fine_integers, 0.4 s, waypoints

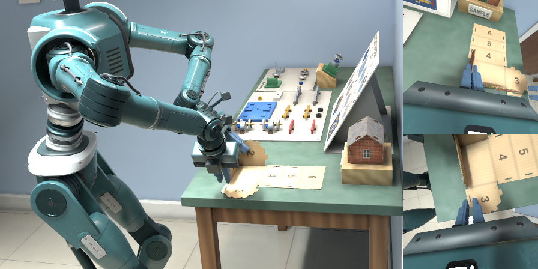R 392 -214 846, 14 48 -87, 96 -27 1, 10. L 457 -56 857, 73 -22 -65, -27 -96 2, 2. Base. Camera 410 -1577 1476, -4 94 -35, 100 1 -10
39217,-21357,84593,-22039,-16763,-5972,995,45665,-5593,85671,27148,-3617,12550,161,0,0,0

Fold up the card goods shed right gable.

40564,-27939,83343,-22031,-16796,-5967,5,45640,-5583,87521,27156,-3629,12534,0,-3,3,0
